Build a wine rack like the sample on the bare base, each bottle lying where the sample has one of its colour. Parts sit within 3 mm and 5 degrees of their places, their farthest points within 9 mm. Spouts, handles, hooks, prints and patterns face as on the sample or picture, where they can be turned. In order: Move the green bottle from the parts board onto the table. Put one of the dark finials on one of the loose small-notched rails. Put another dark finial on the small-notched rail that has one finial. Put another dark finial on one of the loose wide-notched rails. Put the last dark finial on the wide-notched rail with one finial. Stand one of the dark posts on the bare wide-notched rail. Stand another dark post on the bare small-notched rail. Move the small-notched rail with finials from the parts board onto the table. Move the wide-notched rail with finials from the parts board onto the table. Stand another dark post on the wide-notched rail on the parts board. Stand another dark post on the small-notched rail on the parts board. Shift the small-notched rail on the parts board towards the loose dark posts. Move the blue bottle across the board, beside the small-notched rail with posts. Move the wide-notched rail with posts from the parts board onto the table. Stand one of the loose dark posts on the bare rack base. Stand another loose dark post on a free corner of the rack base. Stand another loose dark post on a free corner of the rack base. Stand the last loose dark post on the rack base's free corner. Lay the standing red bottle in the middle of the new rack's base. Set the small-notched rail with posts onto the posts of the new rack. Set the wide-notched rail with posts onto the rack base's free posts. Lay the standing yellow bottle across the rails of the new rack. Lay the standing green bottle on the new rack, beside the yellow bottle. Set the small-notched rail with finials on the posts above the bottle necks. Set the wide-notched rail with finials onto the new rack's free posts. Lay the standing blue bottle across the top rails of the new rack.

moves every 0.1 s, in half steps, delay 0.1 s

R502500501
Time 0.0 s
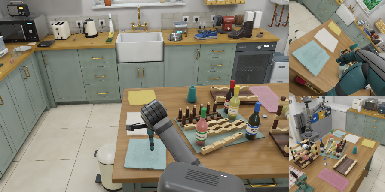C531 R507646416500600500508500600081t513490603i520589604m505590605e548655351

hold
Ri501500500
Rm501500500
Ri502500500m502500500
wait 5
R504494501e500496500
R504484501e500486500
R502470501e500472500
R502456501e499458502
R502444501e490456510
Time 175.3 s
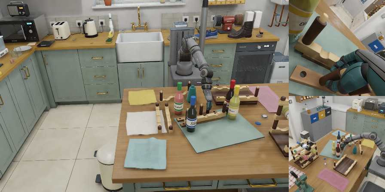C531 R596713564500600500492500400017t513525604i520555605m505555605e576635661

Rt500498500i500501500m500496500
Rt500504499i500498499m500500499
Rt501511497i500496499m500499499
Ri500495499m500498499
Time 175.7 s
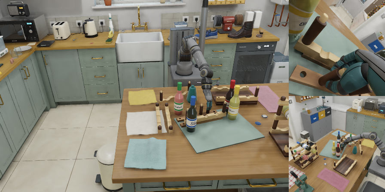C531 R596712564500600499492499400016t513526604i520555605m505553605e576635661

R500494500t501509498i499494499m500496499
R500472500t501509498m500495498
R506446505i499493498m500495498
R529430524t501511497i499492498m500495498
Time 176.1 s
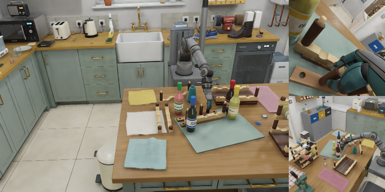C531 R596710564500600499492499400014t513527604i520554605m505553605e576635661

R556428549
R579432565500498500500
R590436576
R594440579503496500500t502512496
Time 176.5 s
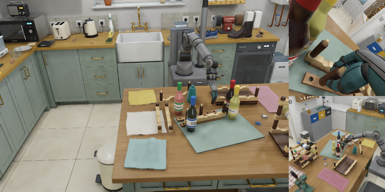C531 R608697574500600499493499400014t512526604i521554605m505552604e579626671

R595442580t502513496
R598446579501496498500t502515495i498491497m500494498
R600450581
R600458583500498500500
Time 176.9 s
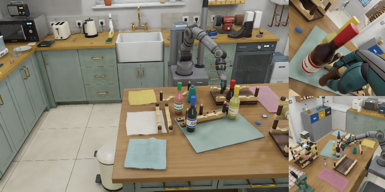C531 R626687589501600499495499400013t513527604i521554605m506552605e584620680

R602468585502498501500
R603480586502496501500
R604492584
R604506584500496500500
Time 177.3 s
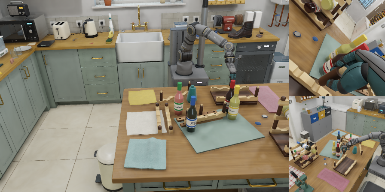C531 R641683602500600500496500400013t513527604i520554605m506552605e587619685

R603516586
R602528585501496498500e532512494
R600534583
R600540581
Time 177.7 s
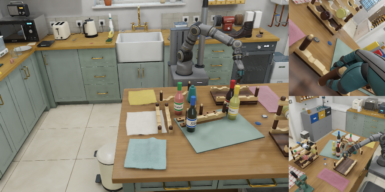C531 R662687619500600500498500400013t513527604i520554605m506552605e594620685

R600540581500496500500
R596542578
R587544574
R563548553
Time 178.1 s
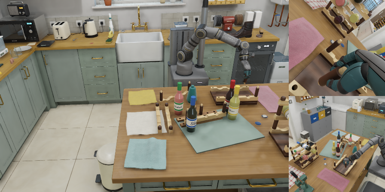C531 R677693632500600500500500400013t513527604i520554605m506552605e602624684

R533550529501498498500t503515495
R510536510
hold
hold
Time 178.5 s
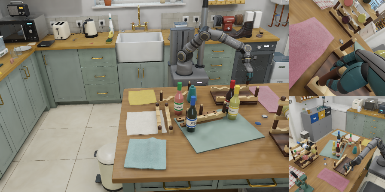C531 R683701638500600500501500400013t513527604i520554605m506552605e608628683

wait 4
R497498498
hold
hold
hold
R496500499495500496500
R493504500492500491500
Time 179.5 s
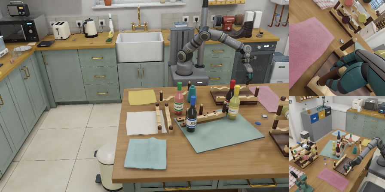C531 R683701637500600500501500400013t513527604i520554605m506552605e608628683

hold
R494502501496500495500
R497506500
R498510499
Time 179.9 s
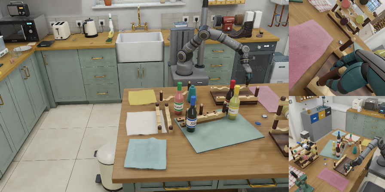C531 R683702637504600496501496400013t513527604i520554605m506552605e607626684

R498510499
hold
hold
Ri498490496m499496498
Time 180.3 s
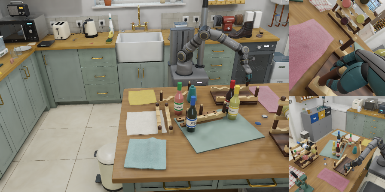C531 R683703637504600496501496400013t513527604i520554605m506552605e608627684

hold
R498502499t503518494i498488496m499494498
R498510499t504527488i497484494m500490496
R498520499t504528487m500490495
R497530500499500502500t504528487i497482493m500489495
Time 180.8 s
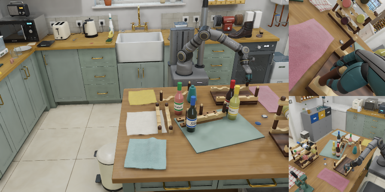C531 R683705637504600496501496400012t513528604i520554605m505551604e608627684

R497532500
R498526499
hold
R500518497
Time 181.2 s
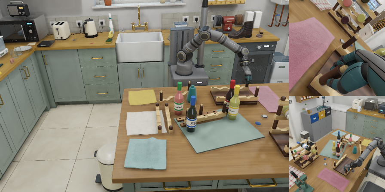C531 R683707638504600495501495400011t513528604i521554605m505550604e609628683

Rt503528487i497484495m500489495
hold
Rt502522491i497488496m500492496
R501510498500500500500t503507498i498496499m500498499
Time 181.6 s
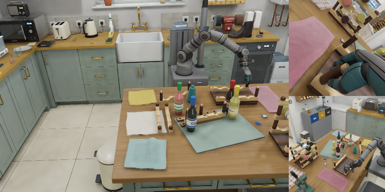C531 R682708637504600495501495400008t510530603i522554606m505548603e609628683

Rt505495501i499500499m500506502
Rt505492502i500501500m500507503
Rt505493502i500502500m500506502
Rt503496501i500502500m500505501
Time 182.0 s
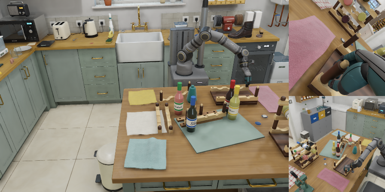C531 R683709637504600495500495400014t511527604i521556605m505551604e609628683

Rt502493500i500505499m500507500
Rt501491500i499505500m500507501
Rt500494500i499503500
Rm500503501
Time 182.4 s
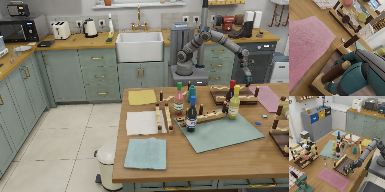C531 R683709637504600495501495400028t513519604i521561605m505558605e610628683

R498494499
R498470499
R497442498t500499500m500502500
R485418489
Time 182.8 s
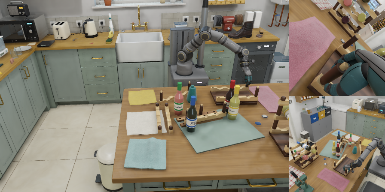C531 R683706637504600495501495400030t513518604i520561605m505560605e609628683

R471410479m500501500
R442430457502502501500
R416458438
R398484423502504501500
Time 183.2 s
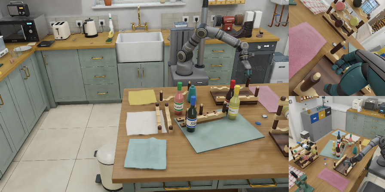C531 R677693633503600495500495400031t513517604i520561605m505562605e603623686

R392496418
R390500417502504501500
R389502418
R389502418502502501500
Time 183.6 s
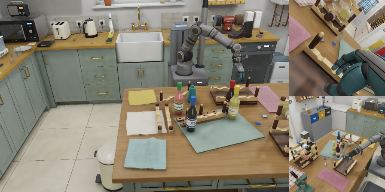C531 R659692618503600496498496400031t513517604i520561605m505562605e594619687

R390502417502502501500
R390502417502504501500
R390500417502504501500
R389500418e469506475
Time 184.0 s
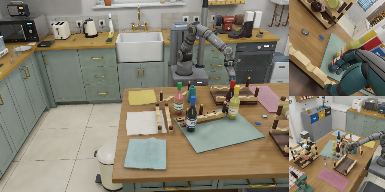C531 R637693602502600497496498400031t513517604i520561605m505562605e587618686

R390500417502502501500e468510469
R390502417502504501500e467512464
R390502417e468516462
R390502419
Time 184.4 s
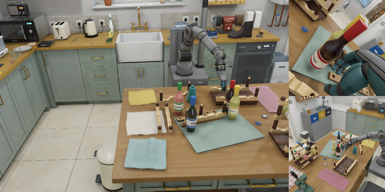C531 R619693587501600499495499400031t513517604i520561605m505562605e582620680

R390502419500502503500
R390502417500504503500
R390502417
R392502418
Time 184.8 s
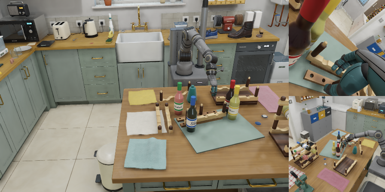C531 R600693572500600499493499400031t513517604i520561605m505562605e576626671

R395506423500502500500
R421522442
R452538464500502500500
R481534486
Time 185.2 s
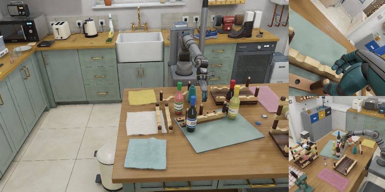C531 R586696562500600500492500400031t513517604i520561605m505562605e571632664

R492520497
hold
hold
hold
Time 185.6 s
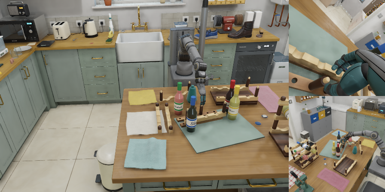C531 R585699561500600500492500400031t513517604i520561605m505562605e570634662

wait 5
R500516503
R500534503
R500548503
R499552502
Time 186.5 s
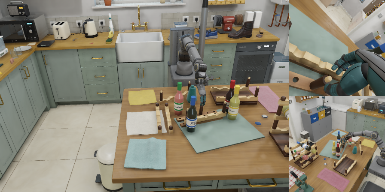C531 R585703561500600500492500400031t513517604i520561605m505562605e570635662

R500550500
R500544500
R499530502
R500514500
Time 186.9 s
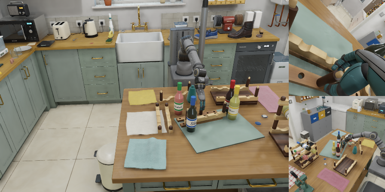C531 R585711561500600500492500400031t513517604i520561605m505562605e571637660

hold
Rt500502500i500498500m500497500
Rt500508500i500492500m500491500
Rt500511500i500489500m500489500
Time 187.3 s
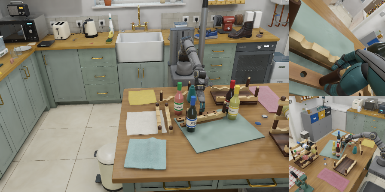C531 R585712561500600500492500400029t513518604i520560605m505560605e571637660

Rt500502500i500499500m500499499
Rt500507498i499498499m500497498
Rt501512496i499496498m500495497
R499496502t501515496i499493498m500492498
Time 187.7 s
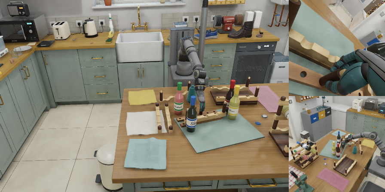C531 R585712561500600500492500400016t513525604i520554605m505554604e571637660

R499476502i499493498
R504454505
R525442523502498501500m499493497
R548446546502496501500e512458541
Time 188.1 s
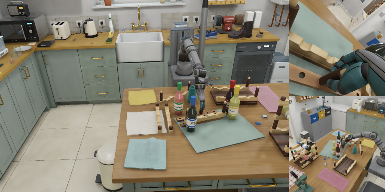C531 R585708562500600500492500400014t513527604i520553605m506553605e571634662

R570456566500494500500e519450551
R580464576500494500500
R587470581500494500500
R586472583502494501500
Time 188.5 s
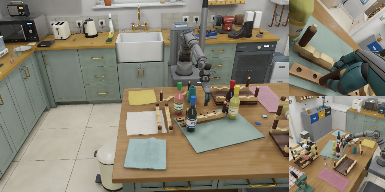C531 R597700573500600499495499400014t513527604i520553605m505553605e576625672

R587472584
R586472583500494500500
R584476579501494498500
R577484571501494498500
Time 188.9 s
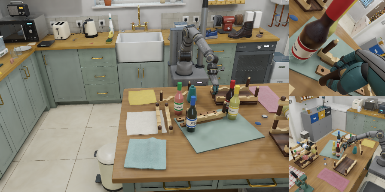C531 R611696586499600499498499400014t513527604i520553605m505553605e580620680

R552506551
R527526527
R508526509
R502516501
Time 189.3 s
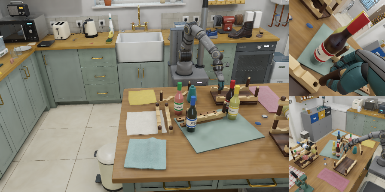C531 R621697596500600500500500400014t513527604i520553605m505553605e582618685

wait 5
R497500498
hold
hold
hold
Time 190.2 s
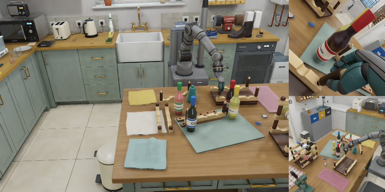C531 R621698596500600500500500400014t513527604i520553605m505553605e583618684

R500502500499500502500
R500504500
R500510500
R499514502
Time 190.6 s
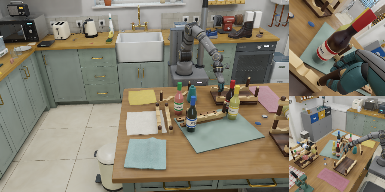C531 R621698596499600499500499400014t513527604i520553605m505553605e583619684

Rt500513496m500493497
hold
hold
hold
